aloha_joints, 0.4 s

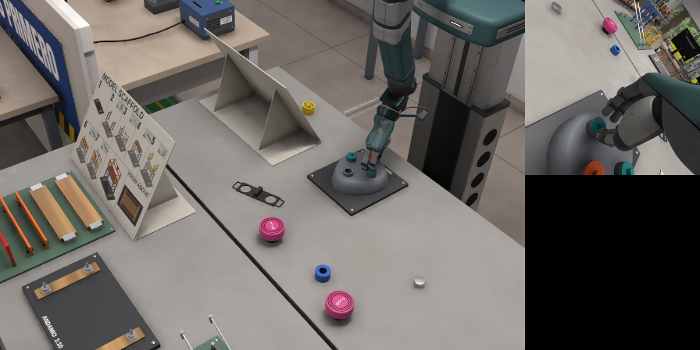R joints -16 79 127 -65 -7, 382 101 93, 6 -6 -100, 93 36 3, 20, tips 16 29 124, 24 64 125, 7 65 125. Torso joints 923. Base. Camera 1430 1074 1269, -43 -62 -66, -82 57 0
[-0.273, 1.386, 2.213, -1.141, -0.122, 0.21, 0.016, 0.029, 0.124, 0.024, 0.064, 0.125, 0.007, 0.065, 0.125, 0.923, 0.000, 0.000, 0.000]

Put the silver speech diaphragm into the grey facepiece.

[-0.274, 1.275, 2.311, -1.127, -0.121, 0.21, 0.016, 0.029, 0.124, 0.024, 0.064, 0.125, 0.007, 0.065, 0.125, 0.923, 0.000, 0.000, 0.001]
